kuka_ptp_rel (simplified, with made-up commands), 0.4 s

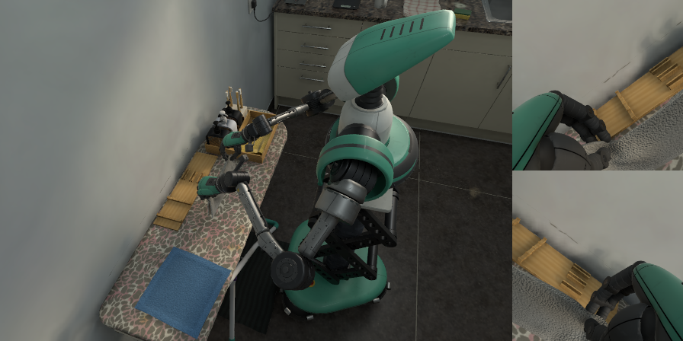R joints 41 23 -58 112 7 -85 60, 486 0 936, 15 5 -99, 99 4 15, 4, tips 17 42 122, 23 61 125, 7 60 124, -10 43 56, -22 41 51. L joints 30 57 -41 122 28 -64 51, 490 192 934, 14 -5 -99, -99 7 -15, 2, tips 17 -43 122, 24 -60 125, 7 -59 125, -10 -42 56, -22 -42 51. Torso joints 309. Base. Camera 79 806 1903, 23 -61 -76, -95 -30 -5

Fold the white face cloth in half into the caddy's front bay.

R: PTP_REL {A1 0.23, A2 -0.54, A3 -0.26, A4 -0.45, A5 -0.21, A6 -0.23, A7 0.00}
R: GRIP(0.0)
L: PTP_REL {A1 -0.26, A2 0.47, A3 0.23, A4 -0.15, A5 0.39, A6 0.66, A7 -0.08}
L: GRIP(0.0)
SET_base({forward 1.1, left -92.9, turn_left 0.19})
